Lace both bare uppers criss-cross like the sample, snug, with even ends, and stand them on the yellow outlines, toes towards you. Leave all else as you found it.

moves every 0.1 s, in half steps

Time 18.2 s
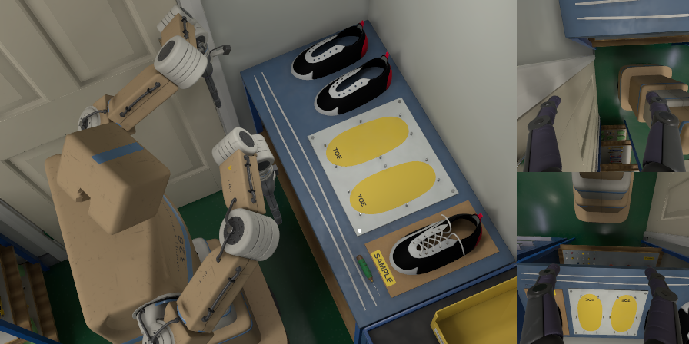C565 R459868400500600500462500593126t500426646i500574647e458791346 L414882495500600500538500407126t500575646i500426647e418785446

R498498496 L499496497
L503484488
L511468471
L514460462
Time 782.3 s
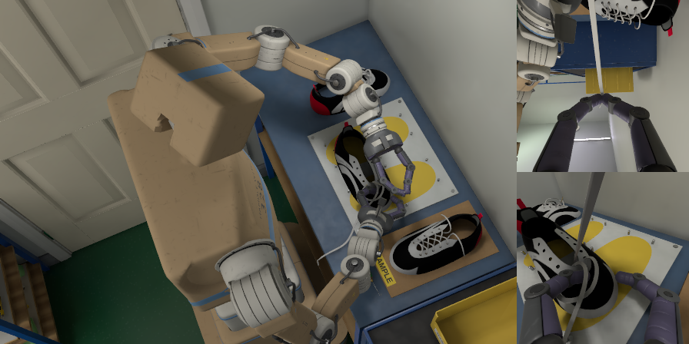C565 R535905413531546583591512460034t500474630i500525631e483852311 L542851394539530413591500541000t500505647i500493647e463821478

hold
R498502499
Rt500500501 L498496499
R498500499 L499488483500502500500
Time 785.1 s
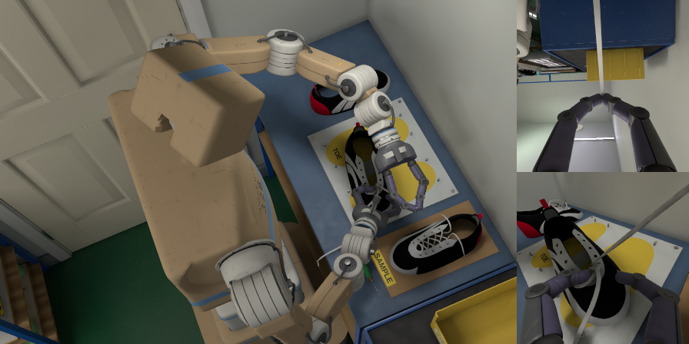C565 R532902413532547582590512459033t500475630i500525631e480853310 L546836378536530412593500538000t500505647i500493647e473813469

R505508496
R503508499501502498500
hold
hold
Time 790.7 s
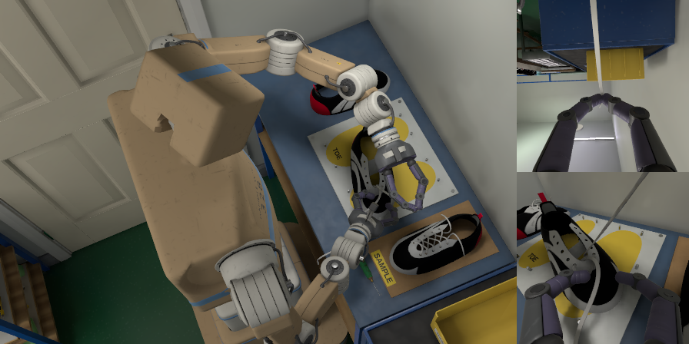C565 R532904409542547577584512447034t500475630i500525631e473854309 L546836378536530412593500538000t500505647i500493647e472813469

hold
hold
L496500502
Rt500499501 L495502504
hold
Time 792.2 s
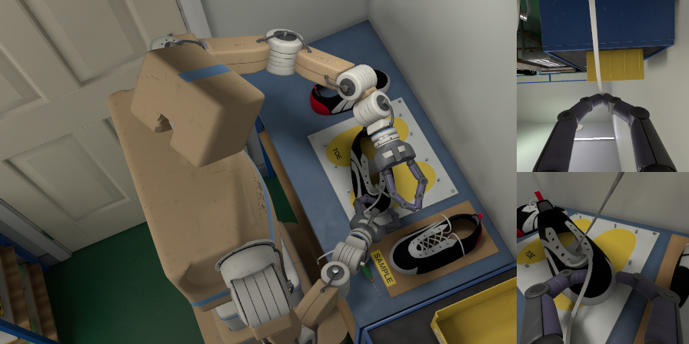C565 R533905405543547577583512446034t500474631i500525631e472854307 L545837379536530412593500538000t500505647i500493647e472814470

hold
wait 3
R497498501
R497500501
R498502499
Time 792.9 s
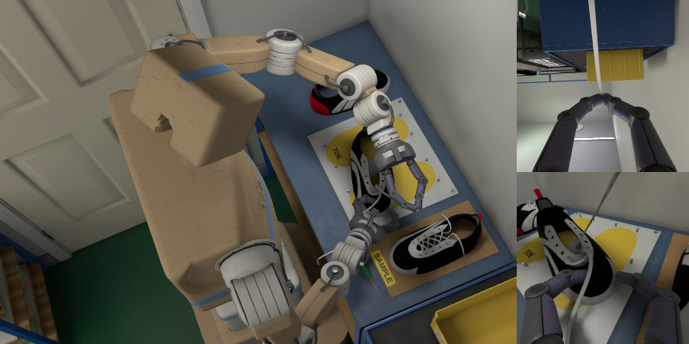C565 R533906406543547577583512446034t500474631i500525631e472854307 L545837379536530412593500538000t500505647i500493647e472814470

hold
R498502499t500501499
hold
hold
hold
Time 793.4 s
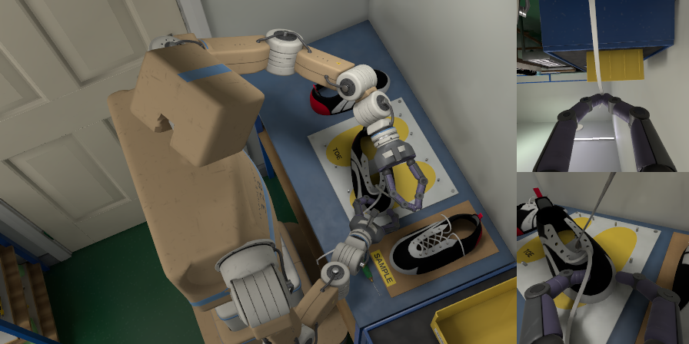C565 R533907405543547577583512446033t500475630i500525631e472854307 L545837379536530412593500538000t500505647i500493647e472814470

R499498502500500500500
L499494497
R498500499 L499490495
R498500499 L499488495
Rt500499501 L499488495
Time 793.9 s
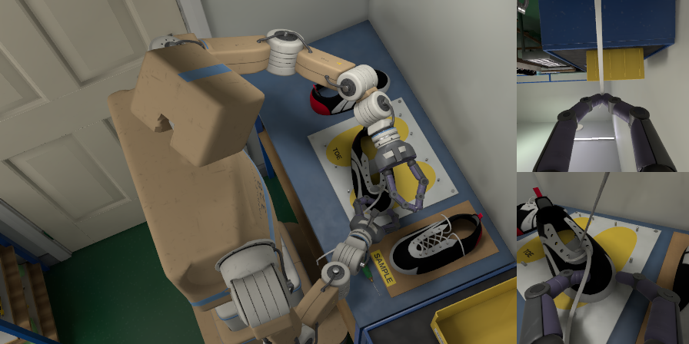C565 R533907405543547577583512446033t500475629i500525631e472854307 L546836378536530412593500538000t500505647i500493647e473813469

L500490496
R497500501 L500490496
L499488495
L499488495
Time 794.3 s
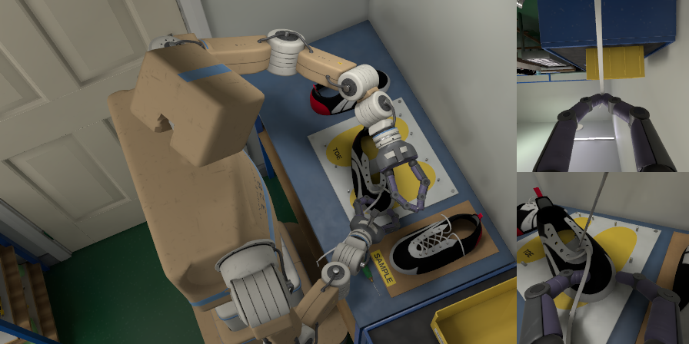C565 R533907405543546577583512446034t500475630i500525631e472854308 L546834377536530412593500538000t500505647i500493647e473812469

L496502502
hold
hold
Rt500499501
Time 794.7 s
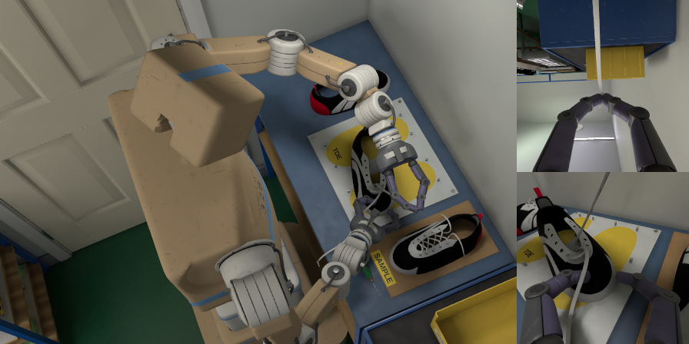C565 R533907405543546577583512446034t500475630i500525631e473854307 L546835377536530412593500538000t500505647i500493647e473813469

hold
hold
L496498502
L495500504
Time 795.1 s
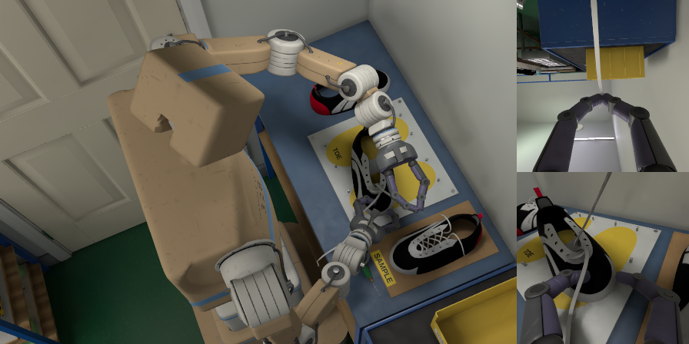C565 R533907405543546577583512446034t500475630i500525631e473854307 L546835377536530412593500538000t500505647i500493647e473813469

hold
hold
L497498501
hold
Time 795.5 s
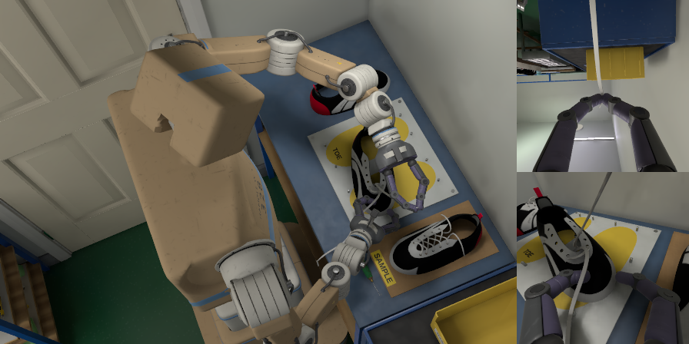C565 R533907405543546577583512446034t500475630i500525631e473854307 L546835378536530412593500538000t500505647i500493647e473813469

hold
Rt500499502
hold
hold
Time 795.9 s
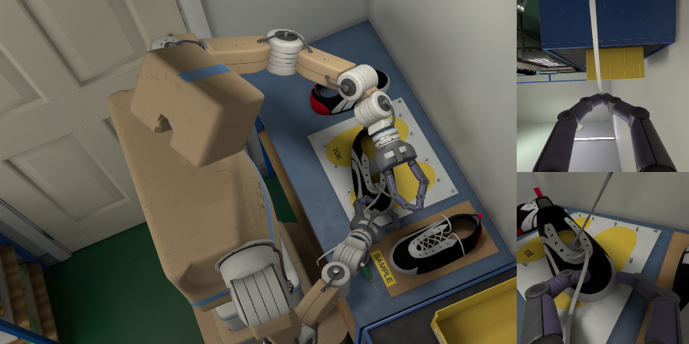C565 R533907405543546577583512446034t500475630i500525631e473854307 L546835378536530412593500538000t500505647i500493647e473813469

hold
R496500502t500498501
R488496504
R479492508
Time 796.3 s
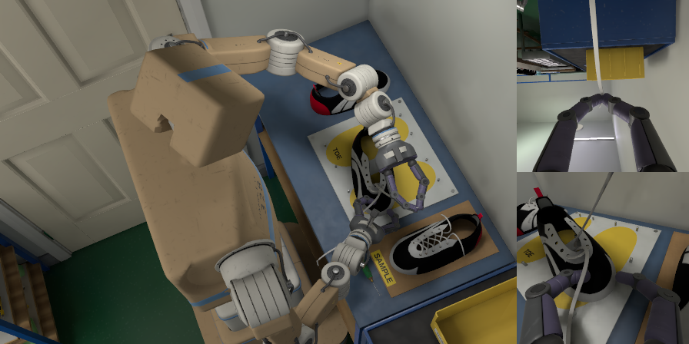C565 R532907405543547577583512446034t500474631i500525631e472854307 L546835378536530412593500538000t500505647i500493647e473813469

R474480505
R476468497t500500499
R478458489t500501499
R484450483500498496500t500506499i500495500
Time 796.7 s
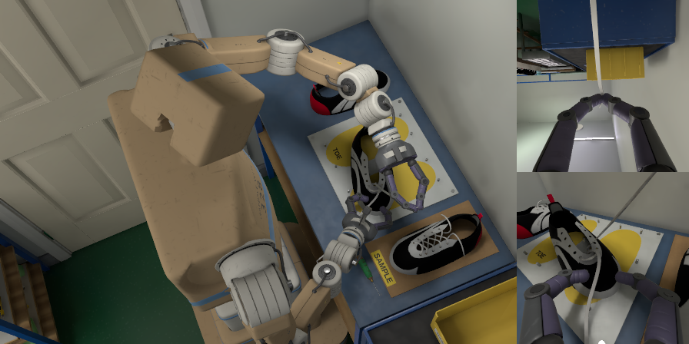C565 R528903406543547577583512446035t500473631i500525631e468854305 L546835378536530412593500538000t500505647i500493647e473813469

R500440474495490478500t500503499i500496499
R517432464488482455500t500504500i500496500
R529432459480476429500t500500499i500498499
R535434458477474411500t500502499i500495498
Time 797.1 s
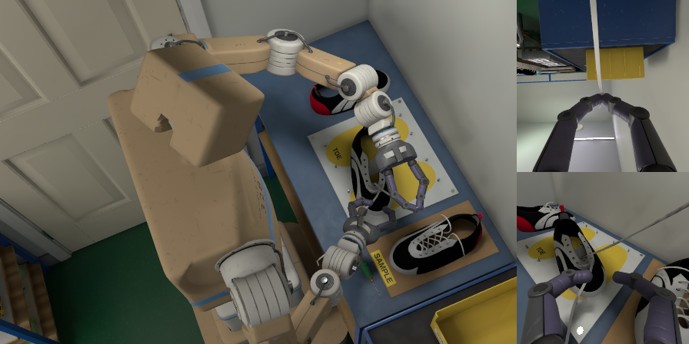C565 R530890400546542578588490453027t500478630i500521631e469852295 L546835378536530412593500538000t500505647i500493647e473813469

R531436460476478401500t500499500i500499500
R526442462476486401500t500501500i500496499
R522448464476494401500i500500501
R518452467478500402500i500502501
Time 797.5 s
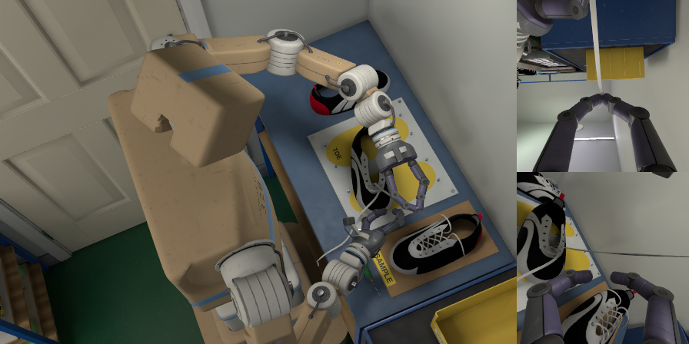C565 R537876390559519579559423475023t500478630i500517630e471849287 L546835377536530412593500538000t500505647i500493647e473813469

R514452469477508399500t500501501e498498496
R512452470477514399500
R507452474475520403500
R505450477476524405500
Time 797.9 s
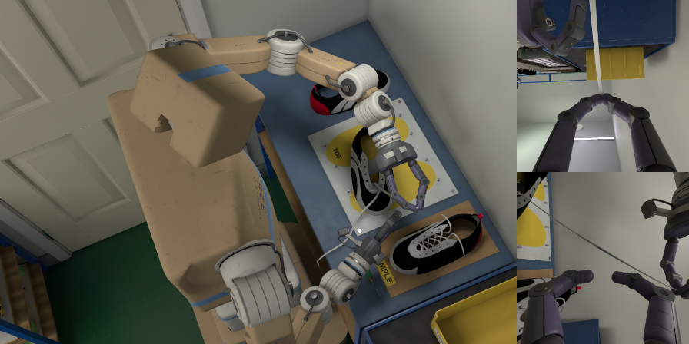C565 R540867384567492574502401488024t500479630i500520631e470849287 L546835378536530412593500538000t500505647i500493647e473813469

R501446479474530404500
R500446481475536407500
R499440483471544402500
R499436483470548404500
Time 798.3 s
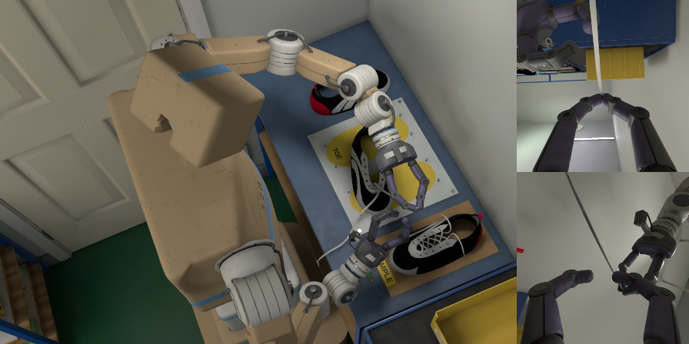C565 R541854379565457563434428519024t500479630i500520631e471851294 L546835378536530412593500538000t500505647i500493647e473813469

R497452489479538431500
R496476495490520466500
R497488498
R498494499499502497500
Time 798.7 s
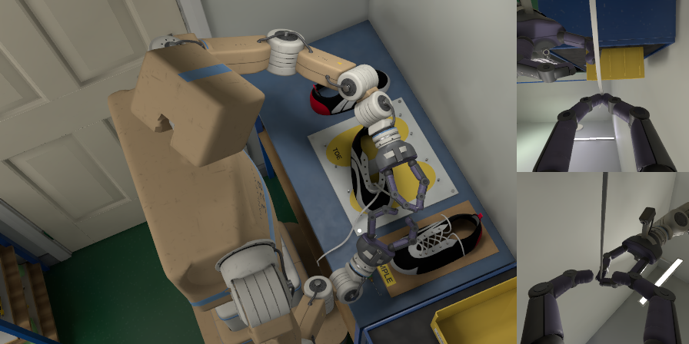C565 R540848377559443557419455539024t500479630i500520631e473852298 L546835378536530412593500538000t500505647i500493647e473813469

hold
R497498501
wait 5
R498498503
hold
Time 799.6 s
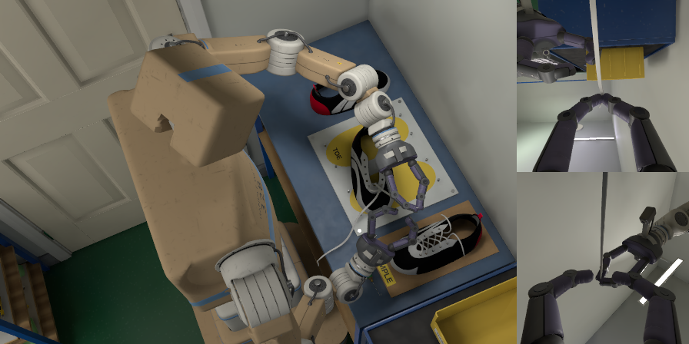C565 R540848377559443557419455539024t500479630i500520631e473852298 L546835378536530412593500538000t500505647i500493647e473813469

R497496501
hold
R499496502
R507492507495498501500
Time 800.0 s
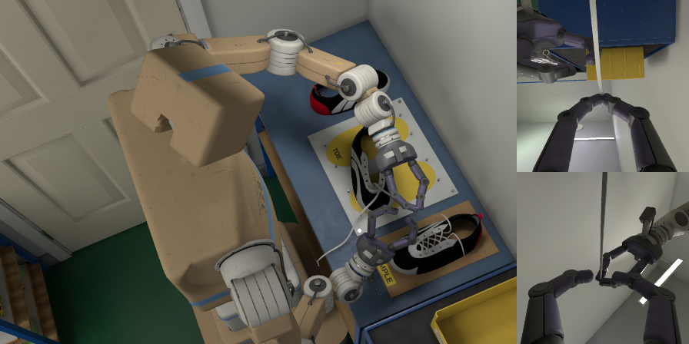C565 R540848378559443557419455539024t500479630i500520631e473852298 L546835378536530412593500538000t500505647i500493647e473813469

R515488514492496502500
R518486520495496501500
R516486524
R508490517
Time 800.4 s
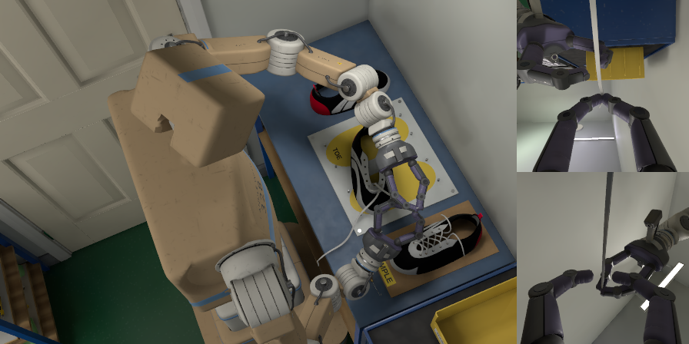C565 R544846381559445560419456539024t500479630i500520631e477852298 L546835378536530412593500538000t500505647i500493647e473813469

hold
R497498501
Rt500506500i500495500
hold
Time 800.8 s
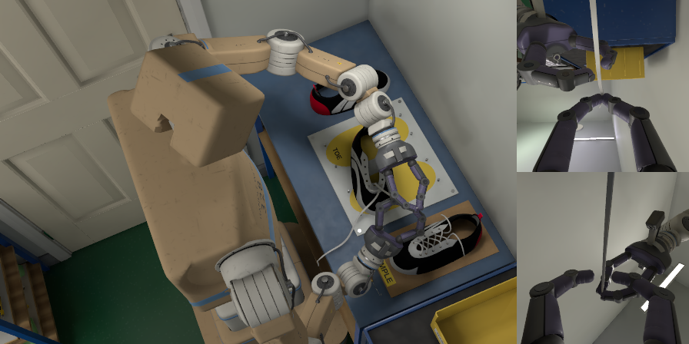C565 R545846382558446560419456539023t500480630i500519631e478852298 L546835378536530412593500538000t500505647i500493647e473813469

Ri500495500
Rt500503500i500495500
Rt500502500i500495500
Rt500503500i500495500
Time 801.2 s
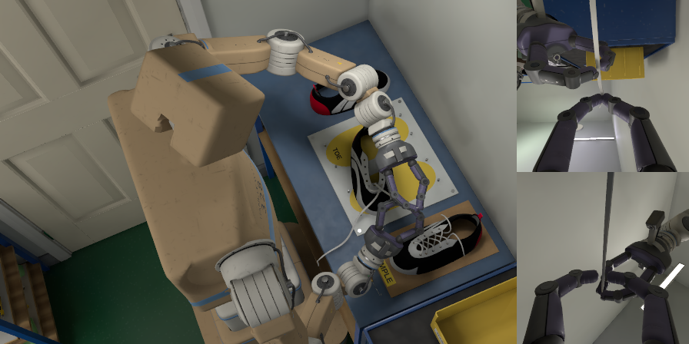C565 R545846382559446560419456539011t500486631i500513631e478852298 L546835378536530412593500538000t500505647i500493647e473813469

Rt500504500i500495500
Rt500504500i500495500
Rt500504500i500495500
Rt500504500i500495500
Rt500505499i500494499
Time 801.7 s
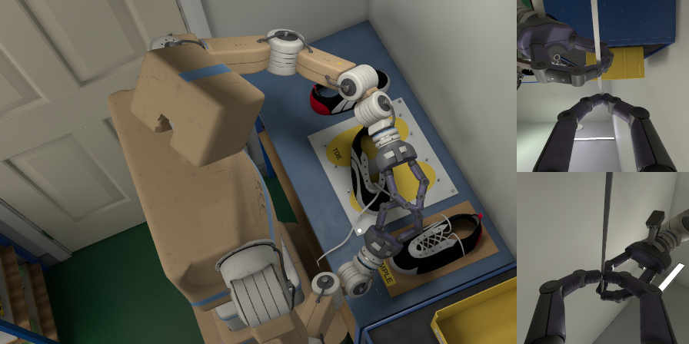C565 R545846382559446560419456539000t500492631i500506632e478852298 L546835378536530412593500538000t500505647i500493647e473813469

Rt500505499i500494499
Rt500501499i500498499
Rt500503497i500495497
Rt500506496i500491495
Rt500507495i500489493
Ri500490494
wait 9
Lt500490495i500515493
Lt500499497i500505496
Lt500510499i500493499
Lt500513499i500489499
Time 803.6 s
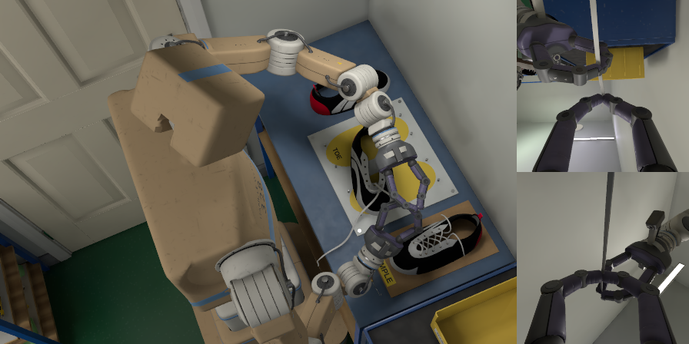C565 R545846382559446560419456539000t500493631i500505631e478852298 L546835378536530412593500538000t500508646i500492647e473813469

Lt500512500i500489500
Lt500507500i500492500
Lt500502500i500497500
Lt500499500
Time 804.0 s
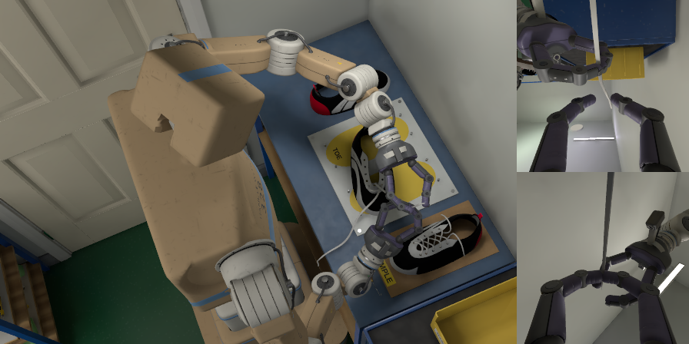C565 R545846382559446560419456539000t500493631i500505631e478852298 L546835378536530412593500538021t500519646i500482646e473813469

hold
hold
L493490507t500513500i500487500
L487476518t500525500i500475500
R493496500497498505500 L483476536498500503500t500535500i500465500
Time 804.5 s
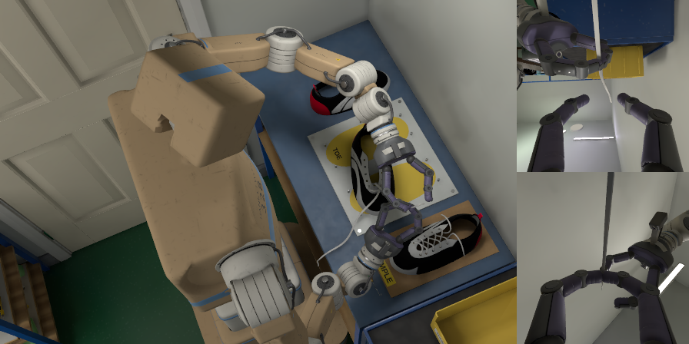C565 R545846382559446560419456539000t500493631i500505631e478852298 L545833380536530412593500538053t500536646i500466647e472813471

R483494497492492514500 L477490556494502510500t500535500i500463500
R467494492485484533500 L474514573488506528500t500523500
R446492488478476559500 L472538584480514551500t500512499
R435494488483476581500e501448395 L469552584484522561500
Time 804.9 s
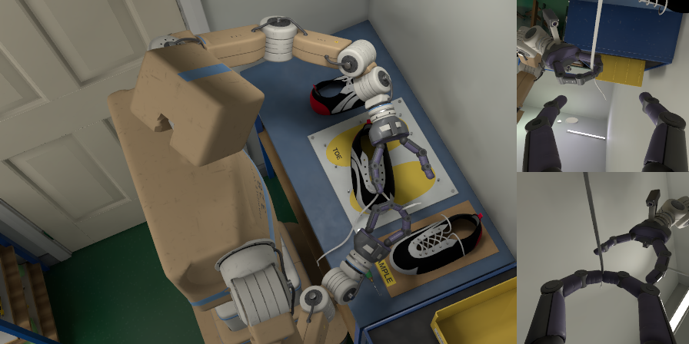C565 R537845381563472572431436536000t500493631i500505631e477846283 L540837395523529407591527531112t500565646i500436647e470811478

R438500490502484593500 L463558580497528555500t500502500
R452506494519498596500 L459558578515532540500t500501500
R462510498531508594500 L459556575536534522500
R468514499540512592500 L459556571555536506500
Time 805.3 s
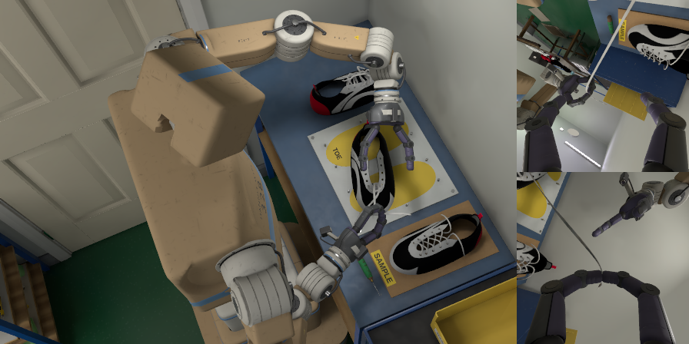C565 R529848380569503572480405524000t500493631i500505631e471843275 L533849409497541409587546518114t500566646i500435647e479797468

R476516502548516586500 L461562563569538495500
R482518503554518584500 L465568561576536488500
R484520504557520584500 L474574562578532480500
R484520504555520583500e491508515 L483582562578528473500
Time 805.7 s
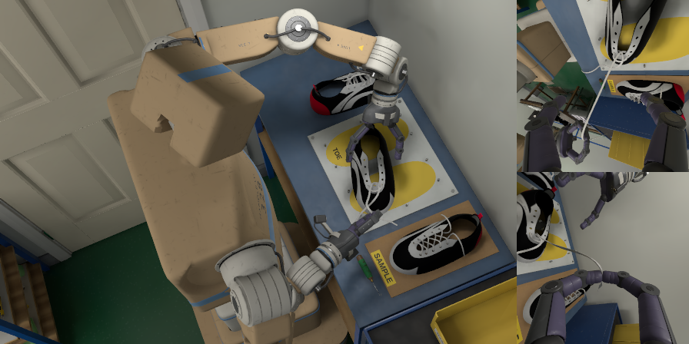C565 R525853380570521568545413480000t500493631i500505631e464845278 L526867424485584447595527515114t500566646i500435647e482786463

R484520504556522581500e499506509 L493592566580526465500
R485520505560522581500 L501586564573520465500
R481522507561522580500 L504554540548512475500
R480522509561522580500 L503524518522506487500
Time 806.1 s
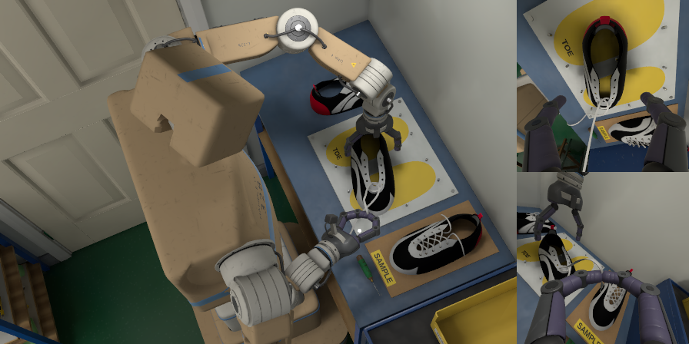C565 R522858381566531569575466443000t500493630i500505631e464846279 L527882436500599487600502509114t500566646i500435647e482786463

R478524510562524578500 L500506504509502494500
R475524510564526579500 L496500502
R465526516566528580500
R461524518565530575500
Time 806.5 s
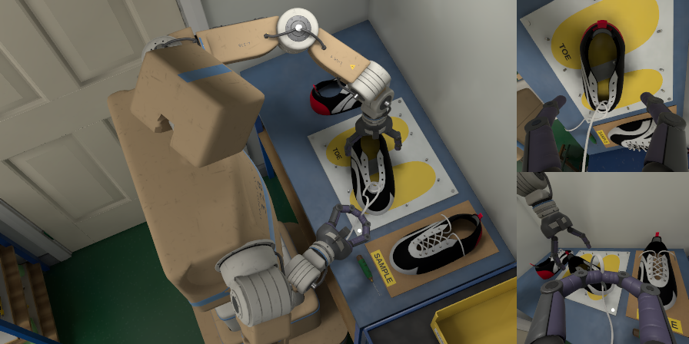C565 R516864384562533572561537430000t500493630i500505631e463845279 L527883436501599489600500508114t500566646i500435647e482786463

R460522520556528562500
R467514515539522543500
R481506507520512524500
R493500503
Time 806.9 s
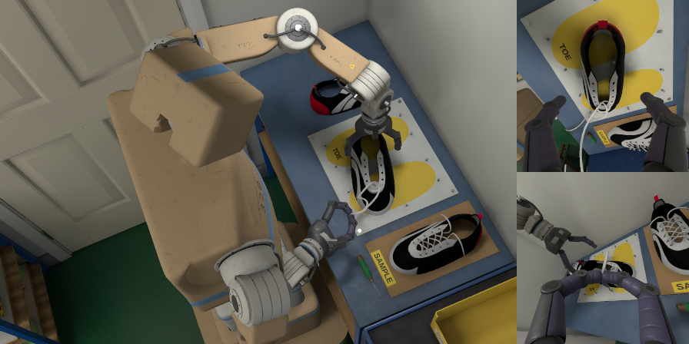C565 R511867387562532571538567437000t500493630i500505631e456846282 L527883436501599489600500508114t500566646i500435647e482786463

hold
hold
hold
hold
L499530502500502500500
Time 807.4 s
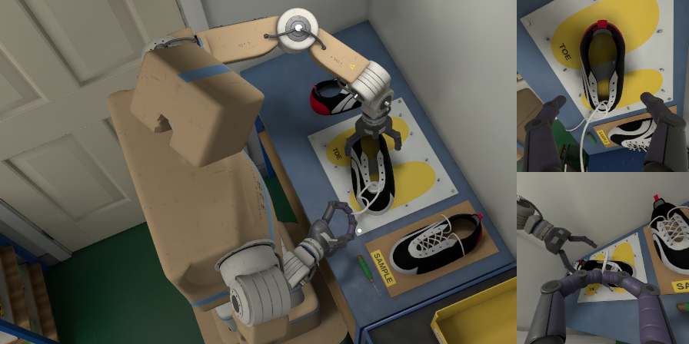C565 R511867387562532571538567436000t500493630i500505631e456846282 L527883436501599489600500508114t500566646i500435647e482786463

L501562503502504501500
L501578503502504501500
L501574503
L497568501
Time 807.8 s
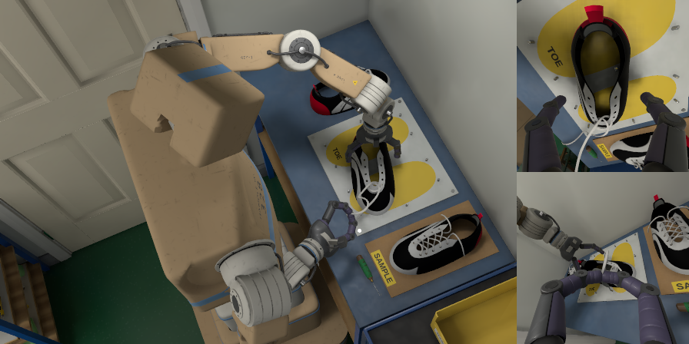C565 R511867387562532571538567436000t500493630i500505631e456846282 L528895437500599489600501506114t500566646i500435647e482797456

L496560500
L497536501
L498518499
hold
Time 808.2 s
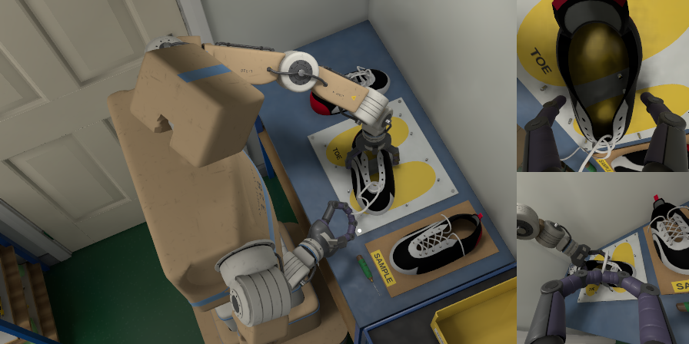C565 R511867386562532571538567436000t500493630i500505631e456846282 L528906437500599489600501506114t500566646i500435647e481805450

hold
L497498501
Lt500493500i500505500
Lt500487500i500511500
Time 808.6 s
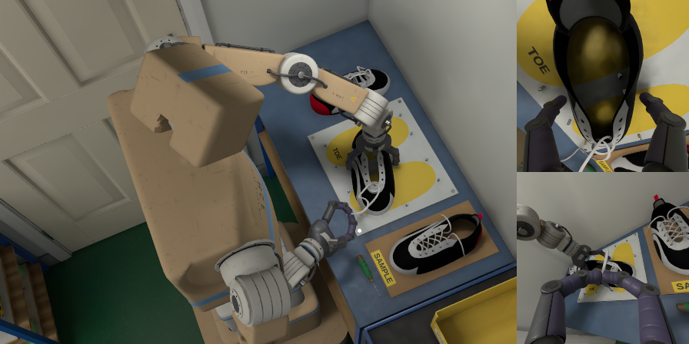C565 R511867387562532571538567436000t500493630i500505631e456846282 L528906437500599489600500506108t500562646i500437647e481806449

Li500511500
Lt500493500i500510500
Lt500504501i500503501
Lt500499501i500511501
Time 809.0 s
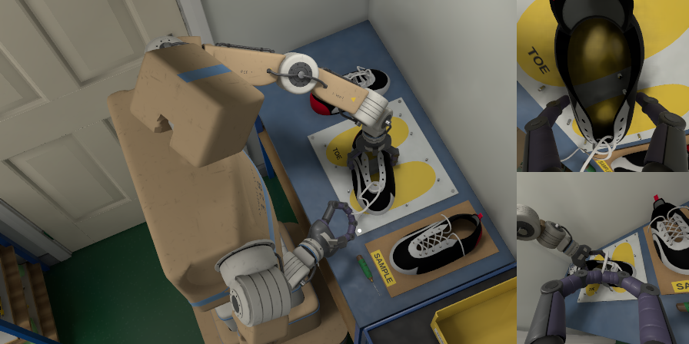C565 R511867387562532571538567436000t500493630i500505631e456846282 L528906437500599489600500506098t500558646i500443647e481806449

Lt500492502i500519501
Lt500487501i500519500
Lt500484500i500521499
Lt500483500
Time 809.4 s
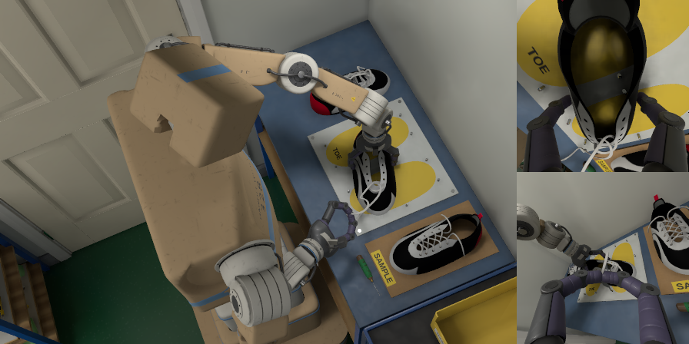C565 R511867386562532571538567436000t500493630i500505631e456846282 L528906437501599489600500506094t500557646i500446647e481805449

hold
hold
Li500522499
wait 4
L495498501
hold
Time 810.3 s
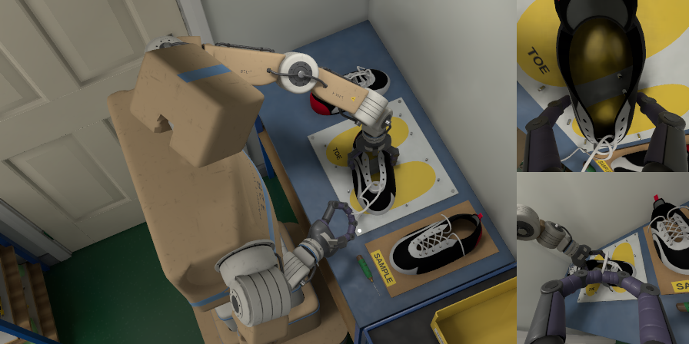C565 R511867386562532571538567436000t500493630i500505631e456846282 L528906437501599489600500506094t500556646i500446647e481805450

hold
hold
L495478501
L491460499499498502500
L482460498500482500500
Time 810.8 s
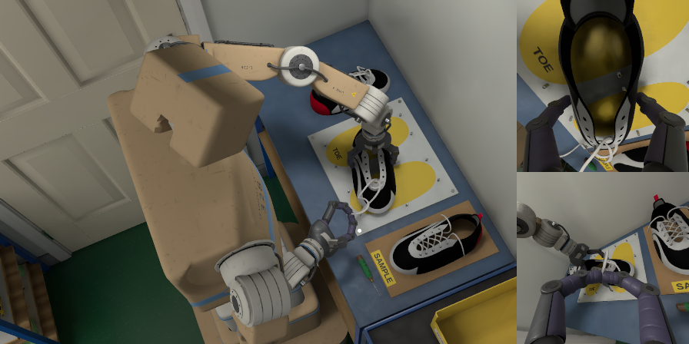C565 R511867387562532571538567436000t500493630i500505631e456846282 L528903437500599489600500507094t500556646i500446647e481802453

L470476496500466500500
L464492494500456500500e485506554
L465502495500458500500
L476508497500472500500
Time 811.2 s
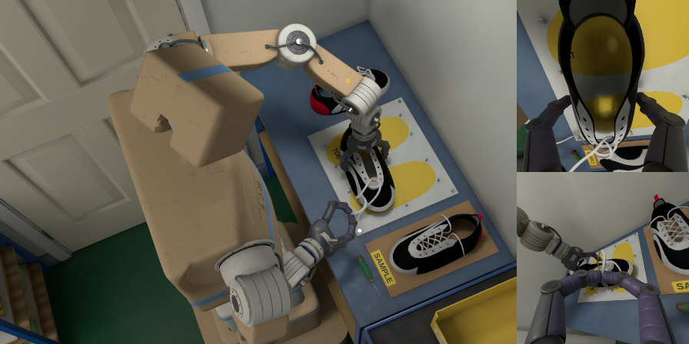C565 R511867387562532571538567436000t500493630i500505631e456847282 L522901436504599490594500533094t500556646i500446647e479801464

L489510498
L497506498499498502500
hold
hold
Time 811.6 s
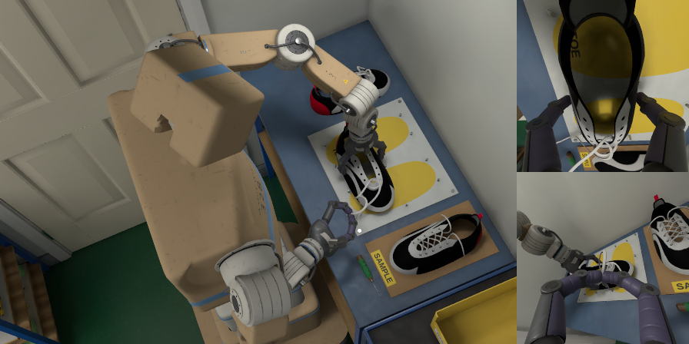C565 R511867387562532571538567436000t500493630i500505631e456847282 L521903435503599490592501538094t500556646i500446647e479803465

hold
hold
hold
hold
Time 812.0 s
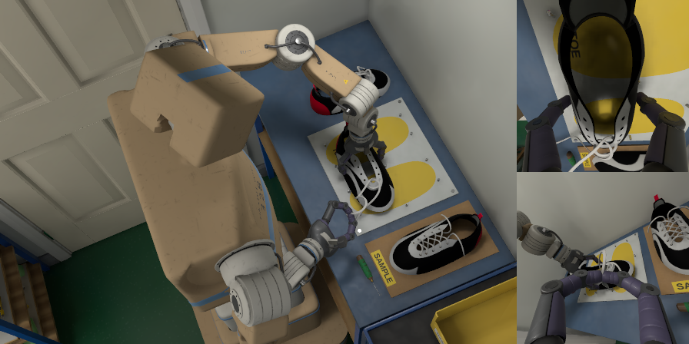C565 R511867387562532571538567436000t500493630i500505631e456847282 L521903435503599490593501538094t500556646i500446647e479803465

L498496499
hold
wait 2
L499498502
L501500503501500498500
